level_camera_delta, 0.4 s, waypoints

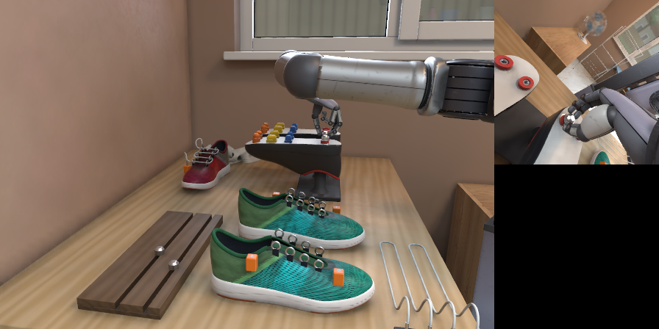R 210 209 1079, 0 100 0, 96 0 -27, 15, tips 11 24 104, 20 52 105, 5 52 105, -8 36 47. Base. Camera 382, 0 27 96, 100 0 0

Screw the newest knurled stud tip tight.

R500499499499397501509t501496500i500505500m500506500r500499505 B500500500
